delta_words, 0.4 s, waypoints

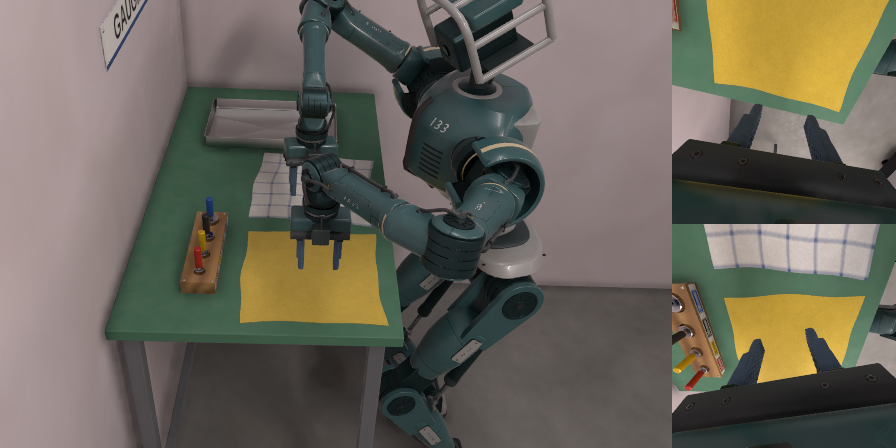R -20 889 1298, -3 100 -4, 97 4 23, 56. L 9 891 1049, -1 100 0, 100 1 4, 57. Base. Camera 1037, 3 60 80, 100 -5 0

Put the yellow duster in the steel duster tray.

R right 19 down 1 away 14 tipaway 2 cw 10 tipright 2 L right 0 B500500500
